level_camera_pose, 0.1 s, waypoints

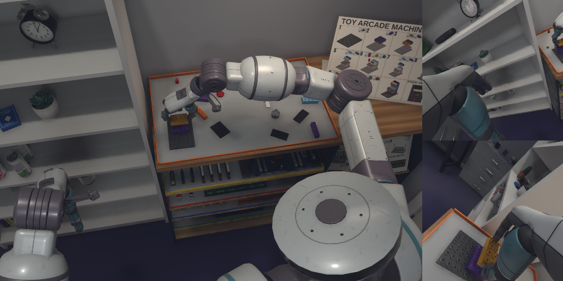R -118 1087 820, -5 98 17, -99 -3 -14, 36, tips 21 20 153, 21 97 154, 9 56 78. L -370 908 406, 0 100 0, 47 0 -88, 119, tips 21 14 152, 30 -130 154, 6 -130 154. Camera 1183, 0 83 55, 100 0 0
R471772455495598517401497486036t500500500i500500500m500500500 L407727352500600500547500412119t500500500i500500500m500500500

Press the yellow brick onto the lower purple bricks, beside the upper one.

R471773455495598517401497485021t503534492i505466492m500499501
